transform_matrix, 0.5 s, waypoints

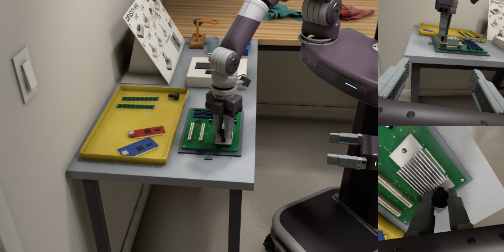R 527 -31 869, 1 1 -100, -44 90 1, 24. L 316 195 874, 70 -71 -7, -71 -70 -2, 94. Base. Camera 1089 894 1609, -36 -75 -55, -89 46 -3
right matrix: -0.900 -0.435 0.006 0.527 -0.435 0.900 0.009 -0.031 -0.010 0.005 -1.000 0.869; gripper: 0.024
left matrix: 0.033 -0.714 0.700 0.316 -0.066 -0.700 -0.711 0.195 0.997 -0.023 -0.070 0.874; gripper: 0.094
base: 0.000 0.000 0.000

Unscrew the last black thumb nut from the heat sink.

right matrix: 0.069 -0.998 0.004 0.526 -0.998 -0.069 0.002 -0.031 -0.001 -0.004 -1.000 0.871; gripper: 0.000
left matrix: 0.031 -0.714 0.700 0.315 -0.067 -0.700 -0.711 0.194 0.997 -0.025 -0.070 0.874
